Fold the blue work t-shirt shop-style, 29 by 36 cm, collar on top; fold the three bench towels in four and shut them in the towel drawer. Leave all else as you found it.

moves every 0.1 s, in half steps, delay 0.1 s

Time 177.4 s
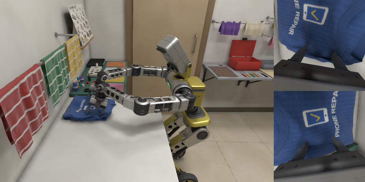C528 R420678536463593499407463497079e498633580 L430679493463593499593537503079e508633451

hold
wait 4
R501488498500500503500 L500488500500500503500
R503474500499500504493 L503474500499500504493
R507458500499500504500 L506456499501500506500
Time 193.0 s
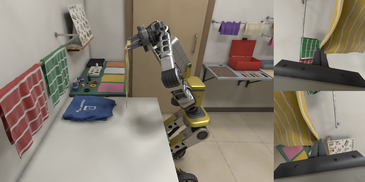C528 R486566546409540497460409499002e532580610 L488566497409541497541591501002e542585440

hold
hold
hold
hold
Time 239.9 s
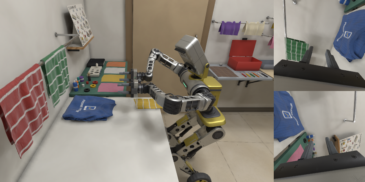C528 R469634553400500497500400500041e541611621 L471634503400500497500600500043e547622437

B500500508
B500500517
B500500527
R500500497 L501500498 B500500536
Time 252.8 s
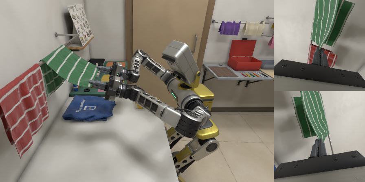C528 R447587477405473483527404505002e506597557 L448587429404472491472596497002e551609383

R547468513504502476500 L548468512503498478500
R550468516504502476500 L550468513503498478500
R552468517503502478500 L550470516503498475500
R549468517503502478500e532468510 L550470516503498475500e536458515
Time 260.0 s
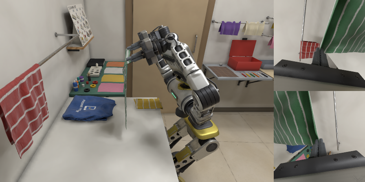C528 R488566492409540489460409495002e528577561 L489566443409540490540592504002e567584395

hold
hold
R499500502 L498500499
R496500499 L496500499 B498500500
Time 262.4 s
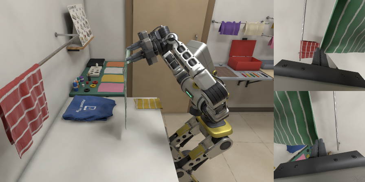C528 R488566492409540489460409495002e545581559 L489566443409540489540592504002e580585406

R488500499 L487500498e498496506 B493500500
R491500499 L491500499 B495500500
R491502499 L494500498
hold
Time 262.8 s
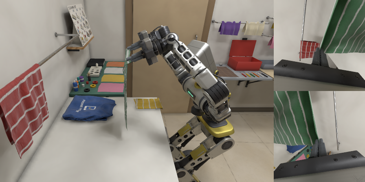C528 R488566492409540489460409495002e548582559 L489566443409540489540592505002e582585407

hold
hold
hold
R500500500
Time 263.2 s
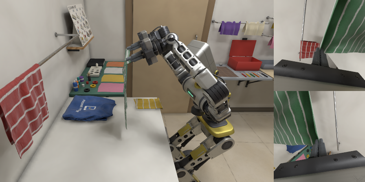C528 R487566492409540489460409495002e548582559 L489566443409540489540592505002e582585408

hold
hold
hold
hold
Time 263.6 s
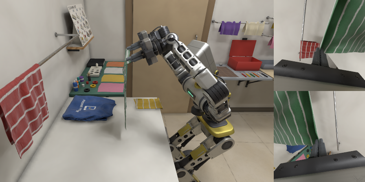C528 R487566492409540489460409495002e548582559 L489566443409540489540592505002e582585408

hold
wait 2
R494504505501502498500 L492504504501500498500
R485508511501502496500 L485508511501502496500
R477514518500504493500 L477514518500504493500
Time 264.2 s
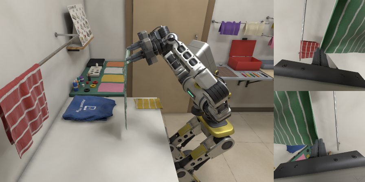C528 R487567492409541490460409495002e548582558 L489567444409540489540592505002e581585408

R475518522500504493500 L476518520500504493500
R478522521500506493500 L479522519500504493500
R483522520500506493500 L482522519500506493500
R490522518501506491500 L487524518501506491500
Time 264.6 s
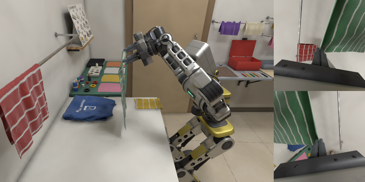C528 R482570496411545493455411496002e545584560 L484570448411545492545589504002e577586411

R492524514501504491500 L491524516501506491500
R494526513499504492500 L495524511501504491500
R498528510500506490500 L498526510501504491500
R503528510501504491500 L503526510500504490500
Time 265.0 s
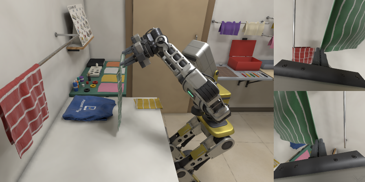C528 R480576500414551496449414498002e543586561 L482576451414551496551586502002e574587413

R508528506501502491500 L508528506500502490500
R515530506501500488500 L517530504501500488500
R524532504499500487500 L522532503501500488500e511500488
R528532505499500487500 L529534504501500488500
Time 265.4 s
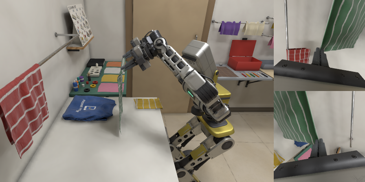C528 R482582501418557498443418498002e542587563 L483582453418557497557582502002e573588412

R531532505501500488500 L534534504501500488500
R532534503501500488500e502500514 L533534501499500487500
R533534501501500488500 L532532500499500487500
R535532503502500487500 L533532501501500488500
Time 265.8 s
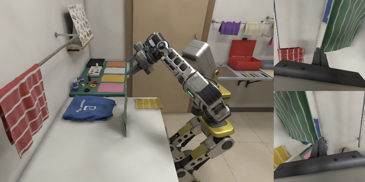C528 R488589502423563497437423498002e542588566 L490589453423564498564577502002e576589408

R536532501500500486500 L536532501501500488500
R538532502500500486500e508496510 L539532500500500486500
R539532503502502487500e515488513 L539530500500500486500
R540530502501502488500e512492511 L540532502500500486500
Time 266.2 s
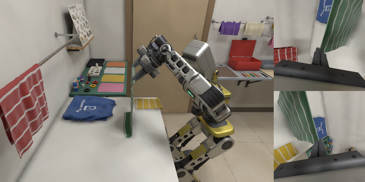C528 R496596502429571498429429498002e542588568 L498596454429570498570571502002e578590405

R540532502499500487500e511492512 L542532500499500487500
R540534502500500486500e512490514 L540532502499500487500
R540532502500500486500e508494510 L538532502502500487500
R538534502502500487500e501502508 L537534499502500487500
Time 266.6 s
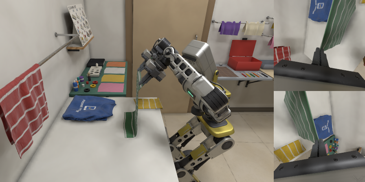C528 R505603503436577498423436498002e545586571 L507603454436577498577564502002e580591402

R536534501501500488500 L536536501499500487500
R536534501501500488500 L536534501499500487500
R538536502500500486500 L538536502501500488500
R538536502500500486500 L537536499501500488500
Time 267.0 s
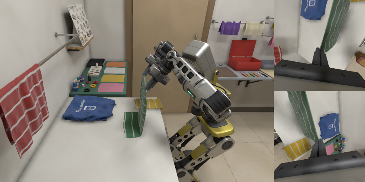C528 R513610503443582498418443498002e545587573 L515610454443582498582557502002e582593399

R536536501501500488500 L536536501499500487500e512504489
R535536503501500488500 L536536501499500487500
R535536503501500488500 L534536500501500488500
R533536501501500488500 L533536501501500488500
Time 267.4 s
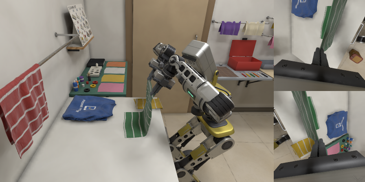C528 R521618503450587499413450497002e544588574 L523618454450587498587550502002e584594396

R532536500501500488500 L532536500501500488500
R530536502500500490500e498502503 L532536500501500488500
R530536502501500491500 L529536501500500490500
R530536502501500491500 L529536501499500492500
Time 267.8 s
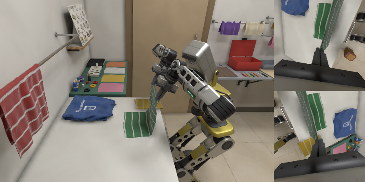C528 R528626503457590499410457497002e543590574 L530626455457590499590543502002e585596393

R529536501501500491500 L529536501500500493500
R527536500499500492500 L529536501501500491500
R526534501500500493500 L526534501500500493500
R520528502500500493500 L519530501500500493500
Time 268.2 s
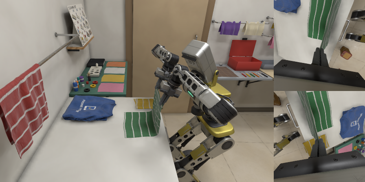C528 R535635503463593499407463497002e541591574 L537635455463593499593537503002e586599391

R514520500 L514520500e505502496
R507510500 L508510499e506498499
R503504500501500498500 Le503500500
hold
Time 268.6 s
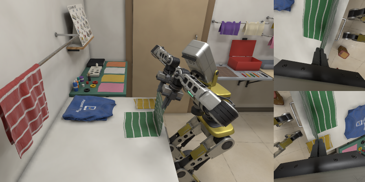C528 R538639504465594499406465497002e540592574 L539639455465594499594535502002e586600390

hold
L500500500
hold
hold
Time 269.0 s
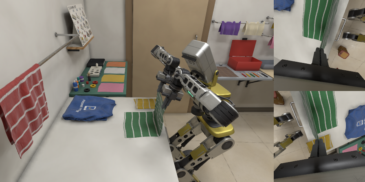C528 R538639503466594499406466497002e540592574 L539639455465594499594535502002e586600390

hold
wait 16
R490502500500500497500 L490502500500498497500
R477504501501500496500 L478504499499498494500
R464508502500500493500 L466510500500500490500
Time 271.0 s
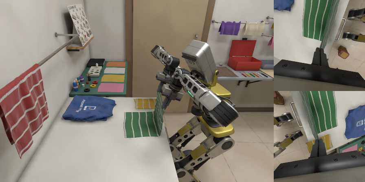C528 R537639503466594499406466497002e540593574 L539639455466594499594534503002e586600390

R457512502500500490500 L460512498501500488500
R453514501500500490500e488520506 L457514499501500488500
R454516499500500490500 L456516501500500490500
R454518499500500490500 L454518499499500492500e472502519
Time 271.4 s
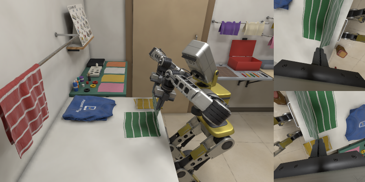C528 R528641504473596499404473497002e537597575 L530641455474597499596526503002e580601393

R451520500501500491500 L452522498499500492500e473504518
R452524498501500491500 L455524498501500491500e471510516
R454528499500500493500 L455528498501500491500e468512517
R454530499500500493500 L455530498501500491500
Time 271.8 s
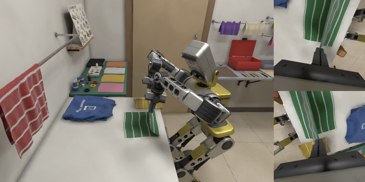C528 R518646503480598500402480497002e534602575 L520646455481598499598519503002e573603397

R456530501500500490500 L457532499500500493500
R457532499500500490500 L460532498500500493500
R461534500500500493500 L461532500499500492500
R464534499502500494500 L464534499500500493500
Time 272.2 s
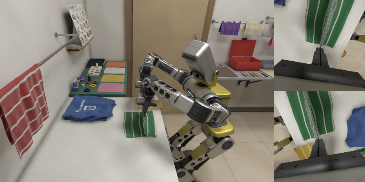C528 R508652503487599499401487497002e530607574 L511653454487599500599513503002e566606401

R464536499501500496500 L467536499501500496500
R466538500499500494500 L468538500501500496500
R467538501499500494500 L468540500499500494500
R470538501500500493500 L471540499500500493500
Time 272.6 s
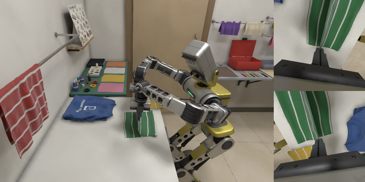C528 R501660503491600499400491497002e527613572 L503661454492600500600508503002e560611405

R471538499e492516487 L474538499500500493500e481514521
R473536500501500496500 L474534499
R474534502501500496500 L476532500500500497500
R476532500 L477532498
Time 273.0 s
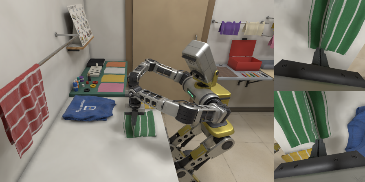C528 R494669503496600500400496497002e525617569 L497669454496600500600504503002e556614409

R476532500500500497500 L478532499500500497500
R478530499 L478530499500500497500
R480530501501500498500 L478530499500500497500
R480526501501500498500 L481528499
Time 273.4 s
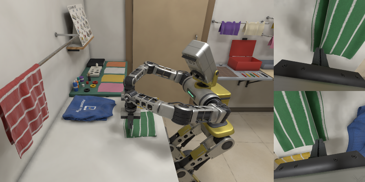C528 R489676503498600499400498497002e524622567 L492676454499600500600501503002e552619413

R483526500500500497500 L483526500500500497500
R486520500 L487520501
R490514500501500498500 L493514500
R494506501 L496508499
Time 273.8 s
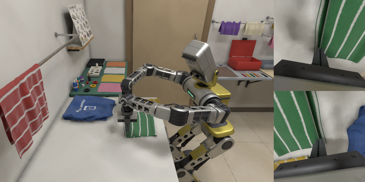C528 R485681503500600500400499497002e523625565 L489681454500600500600500503002e550623416

hold
hold
hold
L510498500
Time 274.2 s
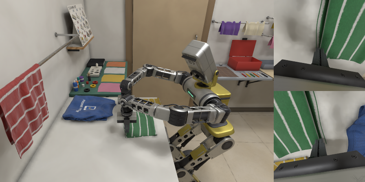C528 R484682503500600500400500497002e523626564 L488682454500600500600500503002e549623416

R500500500500500500514 L516498499500500500514
R494500501 L506500499
R486500500500500500537 L490500500501500498540
R477500498 L477500501501500498528
